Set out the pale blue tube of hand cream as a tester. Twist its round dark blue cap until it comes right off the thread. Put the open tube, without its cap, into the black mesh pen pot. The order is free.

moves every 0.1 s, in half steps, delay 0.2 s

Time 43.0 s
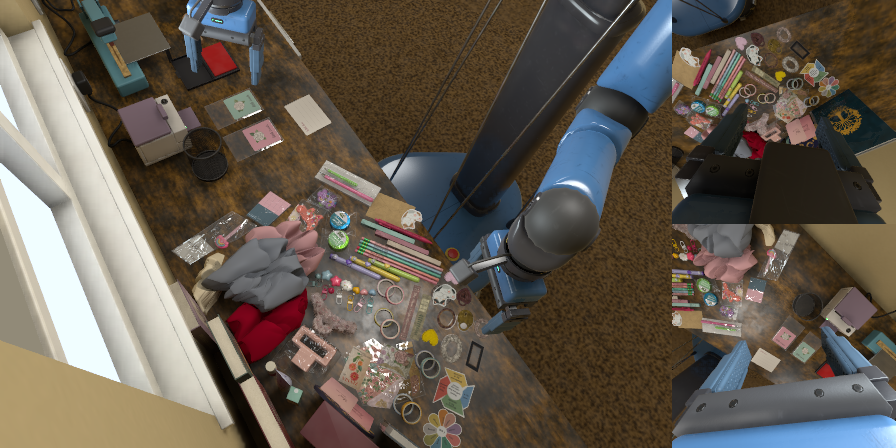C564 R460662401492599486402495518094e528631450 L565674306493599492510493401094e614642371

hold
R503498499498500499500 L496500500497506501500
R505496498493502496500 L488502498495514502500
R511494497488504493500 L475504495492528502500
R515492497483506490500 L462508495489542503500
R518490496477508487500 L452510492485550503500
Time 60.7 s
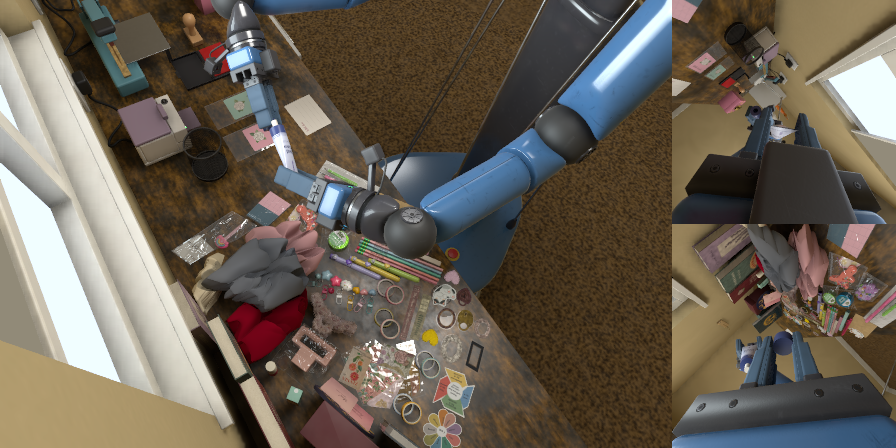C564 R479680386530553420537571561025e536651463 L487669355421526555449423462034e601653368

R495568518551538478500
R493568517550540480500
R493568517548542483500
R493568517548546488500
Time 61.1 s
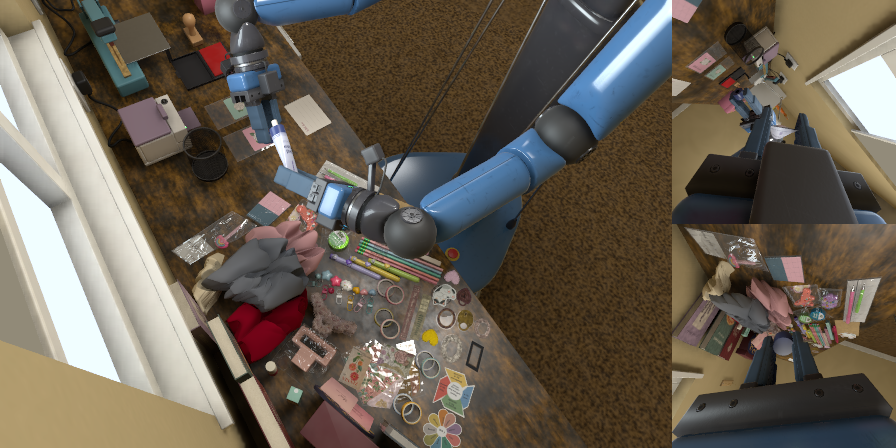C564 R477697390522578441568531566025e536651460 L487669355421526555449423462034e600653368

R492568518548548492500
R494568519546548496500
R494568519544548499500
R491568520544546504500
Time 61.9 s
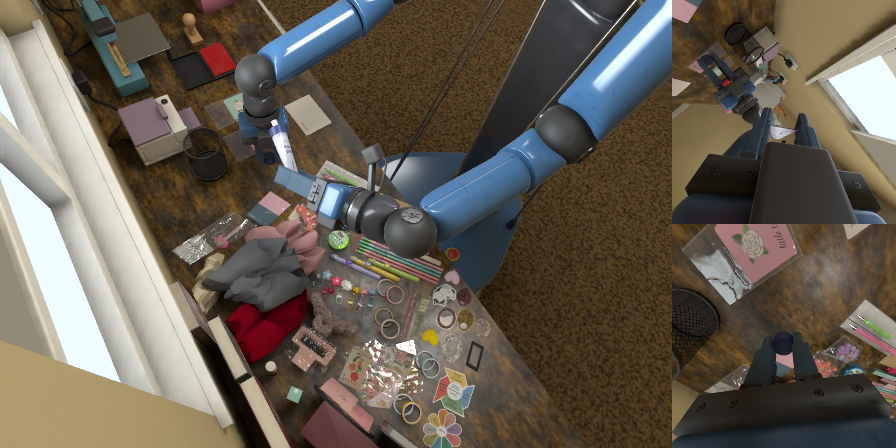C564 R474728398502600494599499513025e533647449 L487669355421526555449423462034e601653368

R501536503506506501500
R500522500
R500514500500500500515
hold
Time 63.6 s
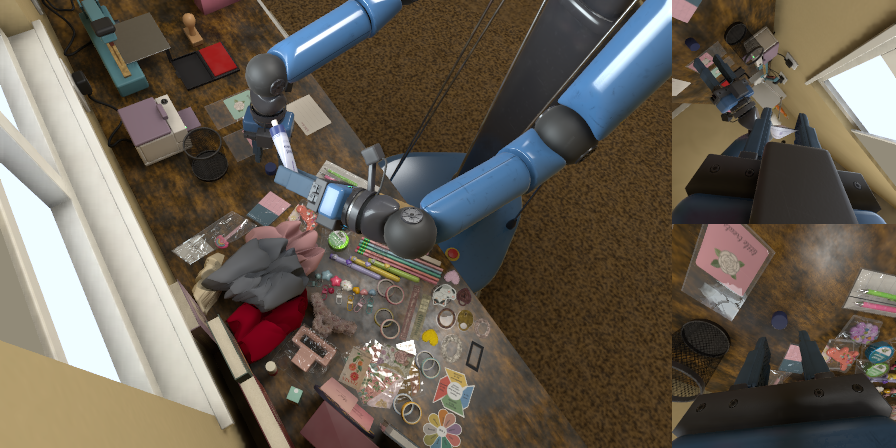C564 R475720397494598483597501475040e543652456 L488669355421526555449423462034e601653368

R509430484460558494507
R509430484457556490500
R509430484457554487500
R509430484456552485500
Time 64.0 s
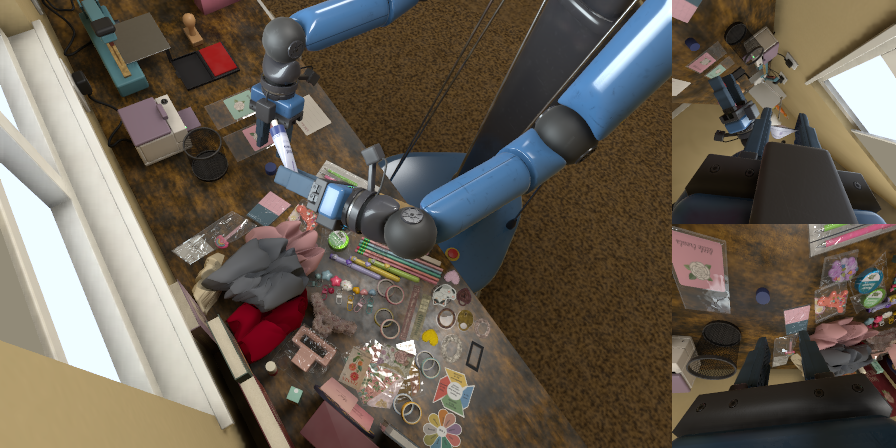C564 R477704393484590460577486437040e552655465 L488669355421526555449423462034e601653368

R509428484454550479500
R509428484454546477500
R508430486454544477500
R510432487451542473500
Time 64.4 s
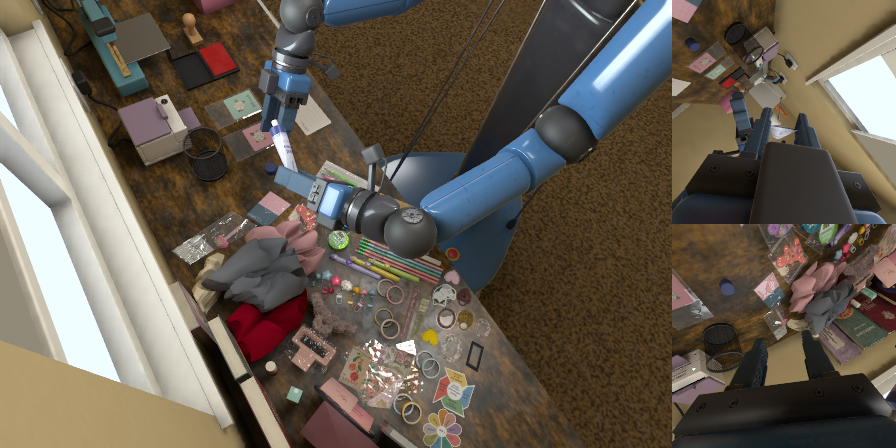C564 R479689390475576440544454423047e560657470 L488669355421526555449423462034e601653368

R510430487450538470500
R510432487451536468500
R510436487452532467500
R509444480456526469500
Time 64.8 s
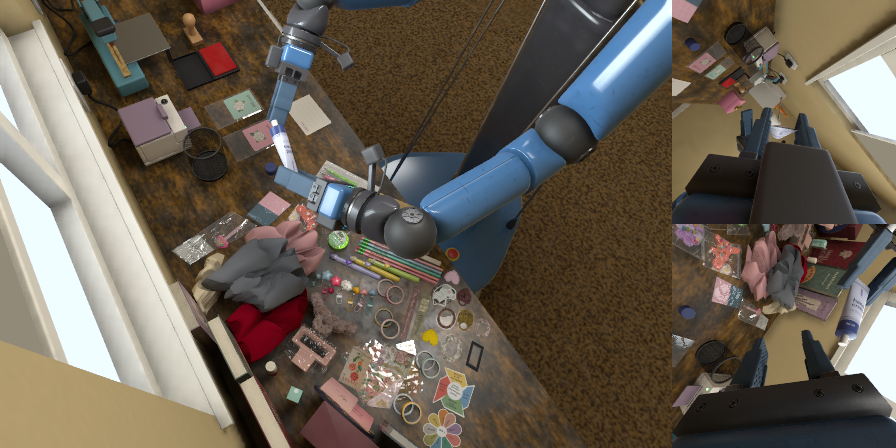C564 R481673387468557424508422438047e566657475 L488669355421526555449423462034e601653368

R508456473464522473500
R507476463476514482500
R506494456485508490496
R502506455
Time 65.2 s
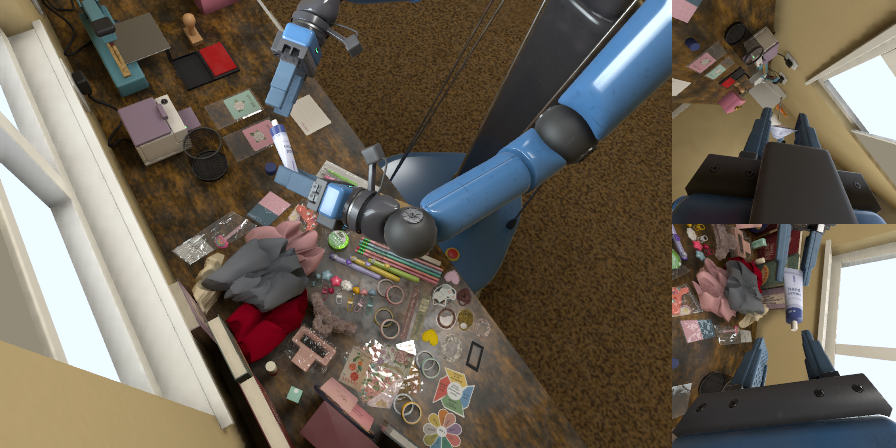C564 R483662382463541416479409465047e568657476 L488669355421526555449423462034e601653368

R498510462498500499495
R497508473
R497506485500500500477
hold
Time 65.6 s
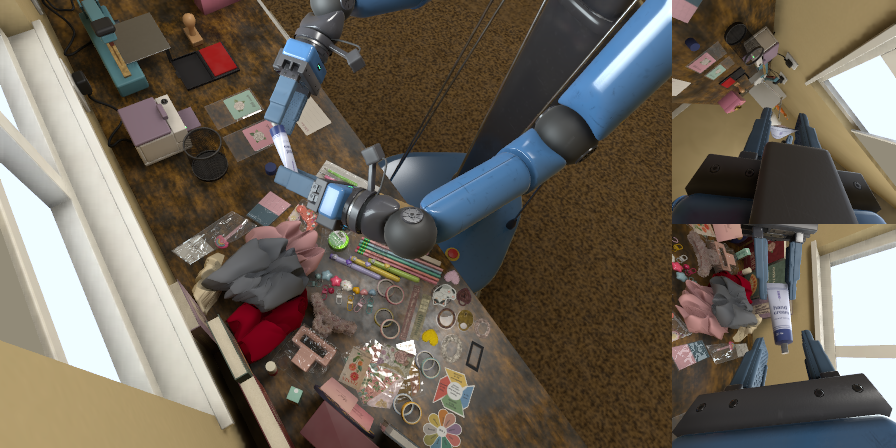C564 R483664373463538415475408470042e564657473 L488669355421526555449423462034e601653368

R500500500
hold
hold
R500500500500500500496
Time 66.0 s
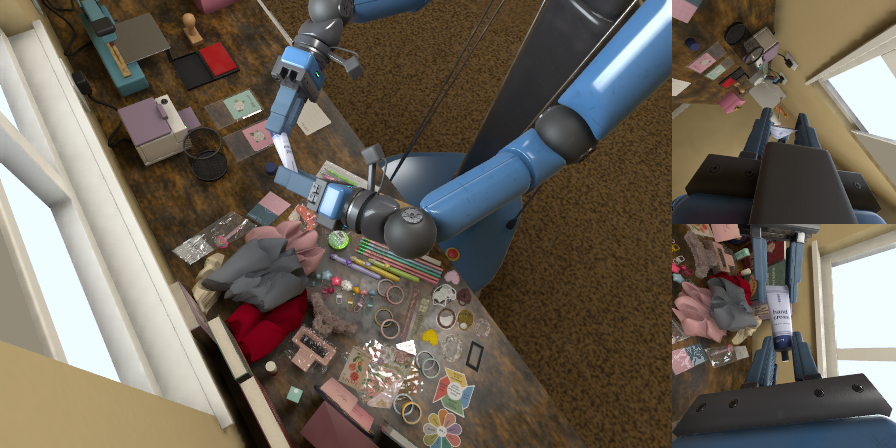C564 R483664372463538415475408470024e564657473 L488669355421526555449423462034e601653368

hold
hold
L502500501500500500522
hold
hold
L500498500
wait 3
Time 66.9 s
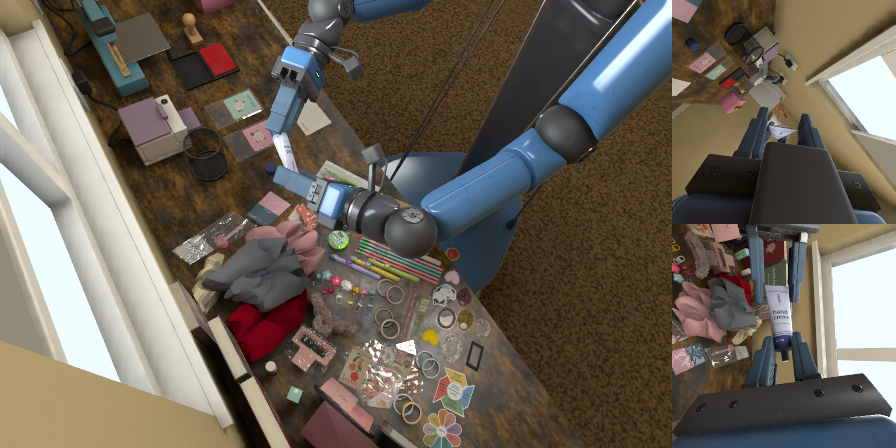C564 R483664372463538415475408470024e564657473 L488669355420526555449423462056e601653368

hold
R497498505 L504498497
R493498512501500503500 L511496492
R486502522507498508500 L525492484
R476506530515496515500 L536488476
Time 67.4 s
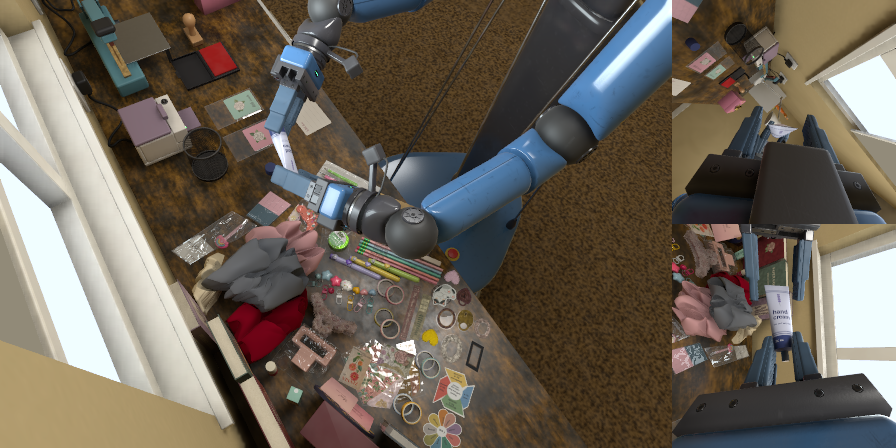C564 R482664373463538415476408469024e564657473 L489669355421526555449423462056e601653368

R464514537526496523500 L542486473
R451524539539492533500 L544486470
R444530540546490537500 L538488473
R438534541549488539500 L527490481
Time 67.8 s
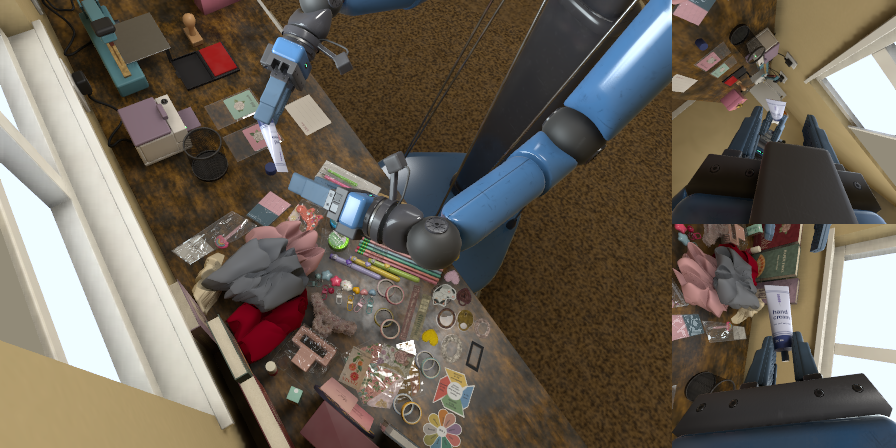C564 R474667380459547422494413451024e562657472 L498666349420526555449423462056e605654368

R436538542555486537500 L515494490
R435538544556484535500 L506498497
R437536543555480533500
R437536543557480529500
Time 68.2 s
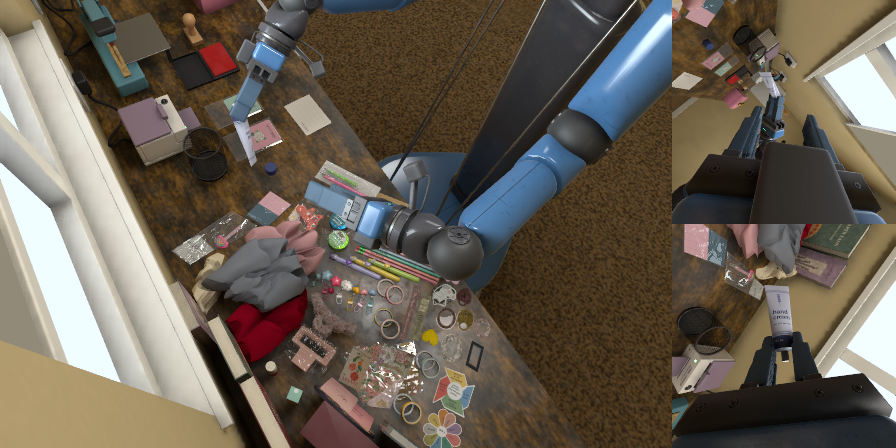C564 R460676390451562439523441422024e555656468 L502665346421526555449423462056e607655368

R439534544557480525500
R444530540553480520500
R455524532543482517500
R469518524531488510500
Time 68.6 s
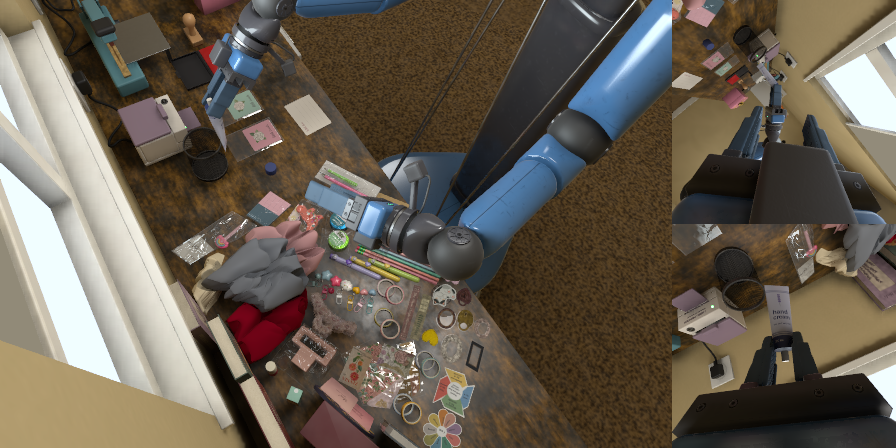C564 R447683399446574459544484412024e546654463 L502665346421526555449423462056e607655368

R482510515518494505500 L500498500
hold
R499498502
hold
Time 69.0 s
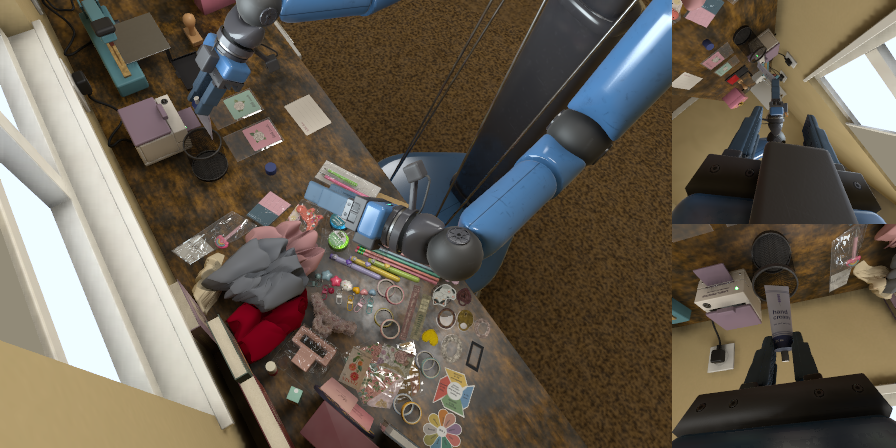C564 R442686403445577468550500414024e543653461 L501665346421526555449423462056e607655368

hold
R495506497
R490516494
R484528491
R482540492
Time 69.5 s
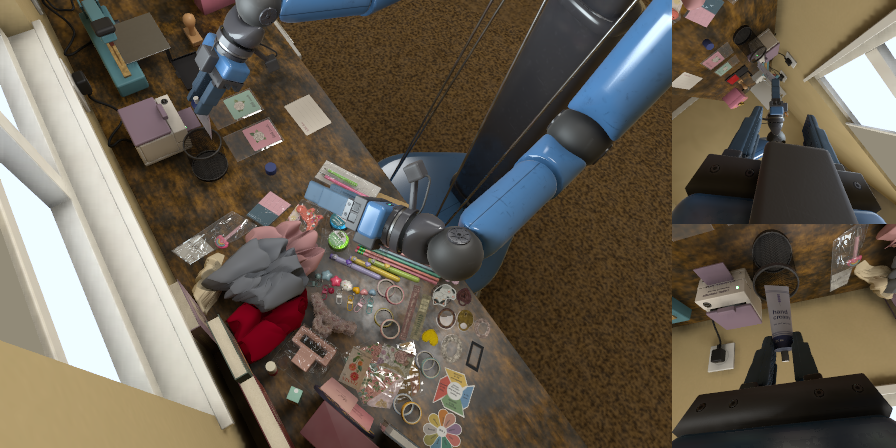C564 R441687402444576467550500414024e542653461 L501665346421526555449423462056e607655368

R483550493
R487554495
R493558496
R498558499
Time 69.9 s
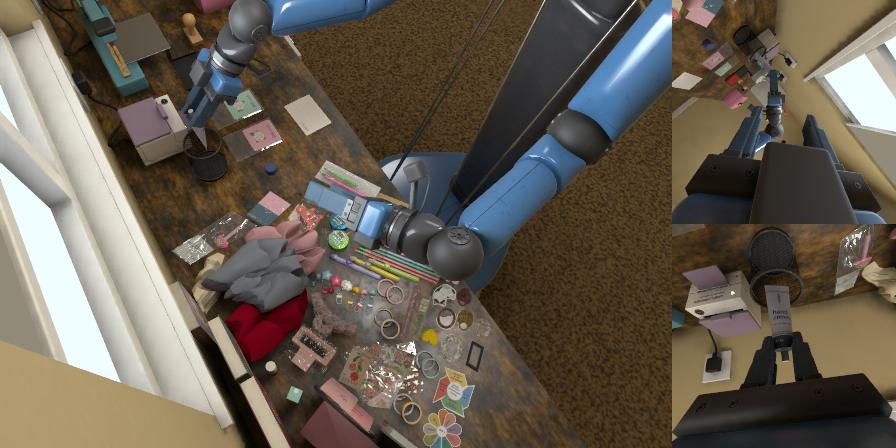C564 R437697400445577467550499414024e539651459 L501665346421526555449423462056e607655368

R500554500
R502548501
R502536501
R502526501
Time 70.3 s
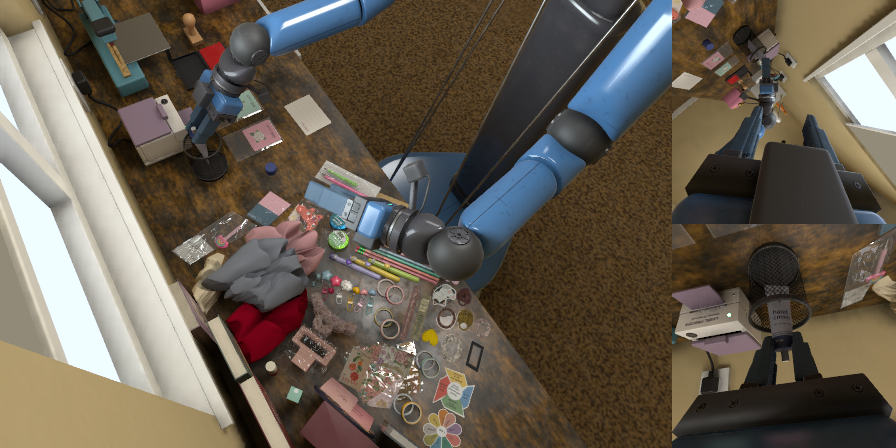C564 R437710400445576467550499414024e537651458 L501665346421526555449423462056e607655368

R500516500
R500510500
hold
hold
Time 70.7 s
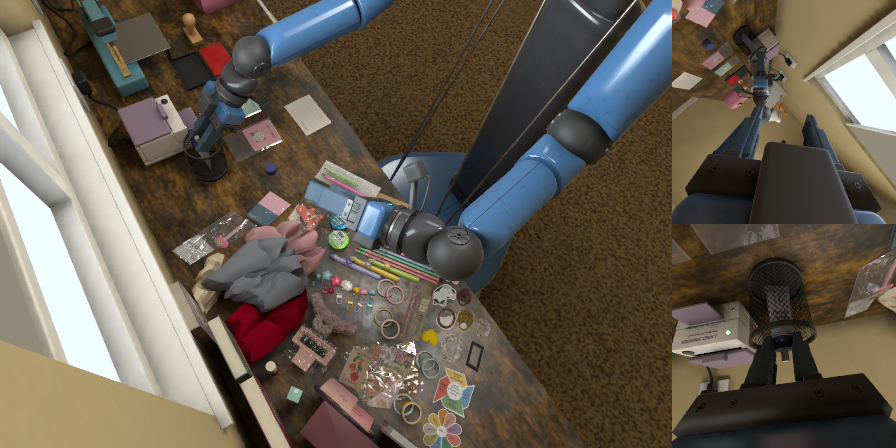C564 R437715400444576467550499414024e536650458 L501665346421526555449423462056e607655368

R500500500502500501510
R500500500502500501508
R500500500500500500500
hold
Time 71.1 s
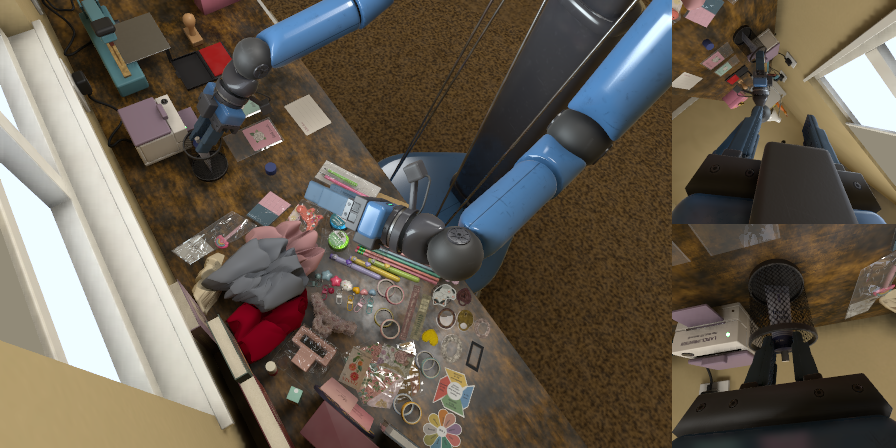C564 R437715400444576468550500414024e536650457 L501665346421526555449423462056e607655368

hold
R500498500
hold
R502490501
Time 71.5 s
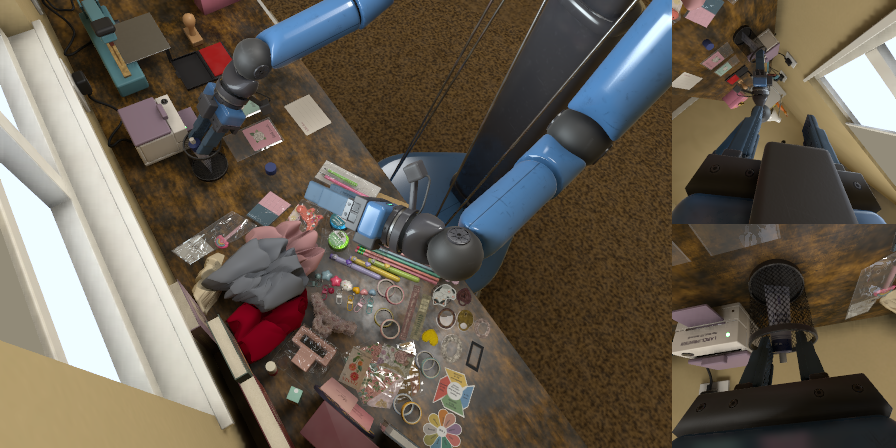C564 R437716400444577468550500414032e536650458 L501665346421526555449423462056e607655368

R503480502
R507468504
R512456507500500500510
R521446512
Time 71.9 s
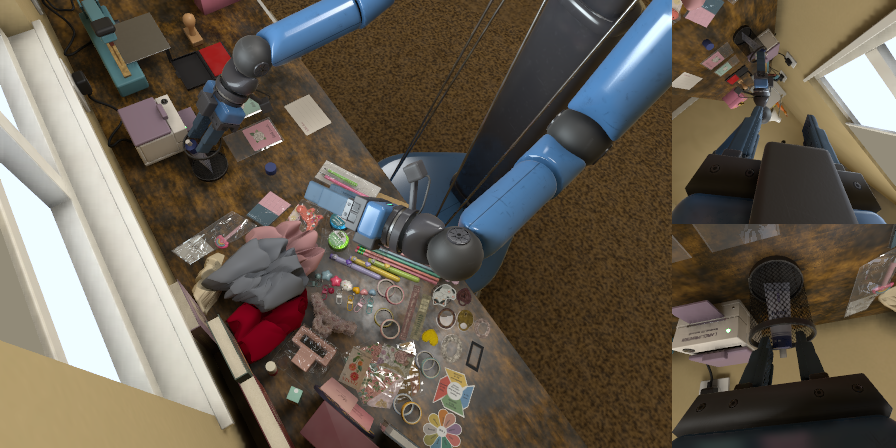C564 R437712400444576468550500414032e538651459 L501665346421526555449423462056e607655368

R530438516500500500522
R534438521
R536442522500500500524
R530456516
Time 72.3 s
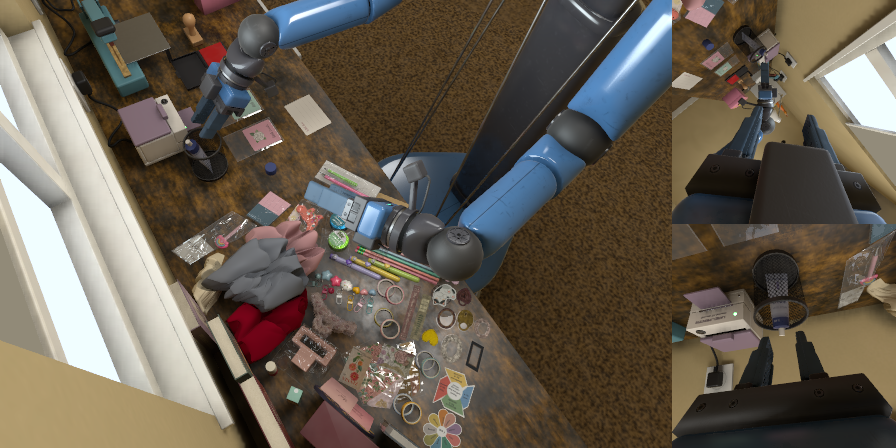C564 R442700403444576468550500414036e545654463 L501665346421526555449423462056e607655368

R519472511
R507486504
hold
R500500500
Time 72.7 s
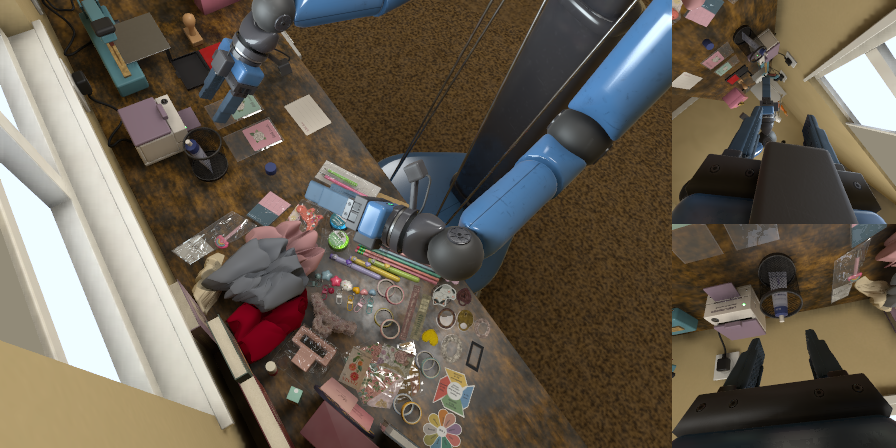C564 R448691406444576468550500414056e550655465 L502664346421526555449423462056e607655368

hold
hold
hold
hold
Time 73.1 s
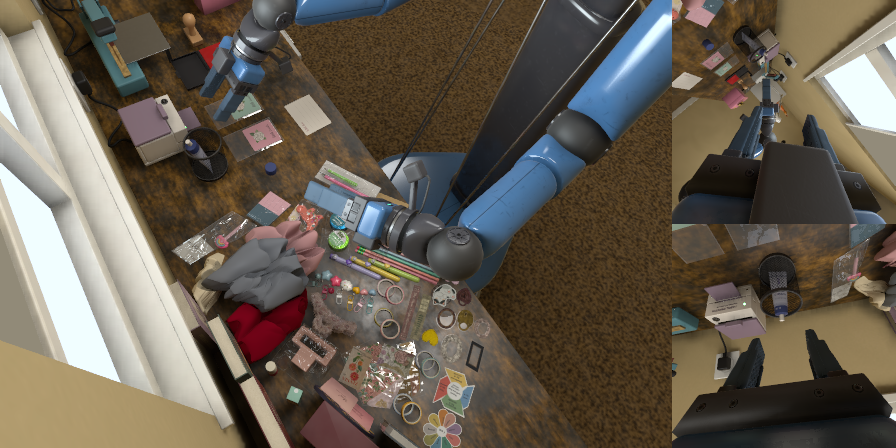C564 R448691406444576468550500414056e550655465 L501665346421526555449423462056e607655368

hold
hold
hold
hold
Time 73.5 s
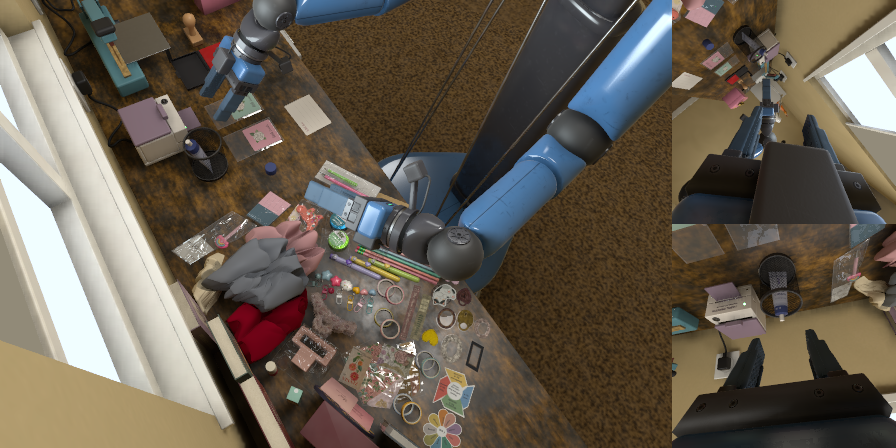C564 R448692406444576468550500414056e550655465 L501665346421526555449423462056e607655368

hold
hold
hold
hold
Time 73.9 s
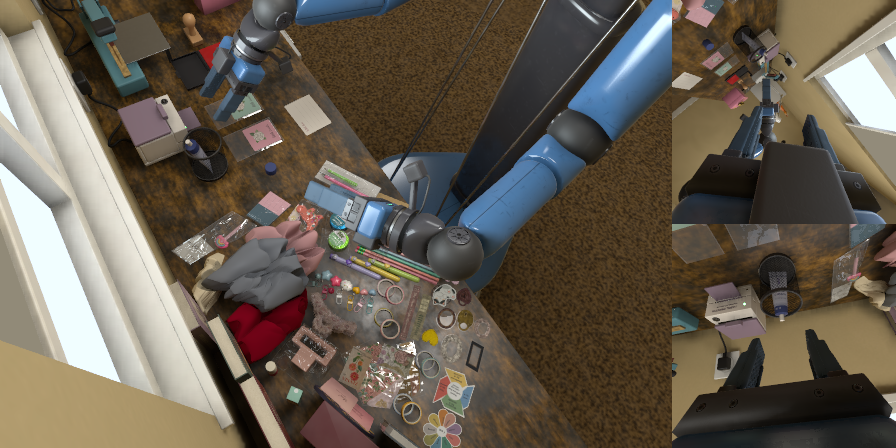C564 R448692406444576468550500414056e550655465 L501665346421526555449423462056e607655368

done
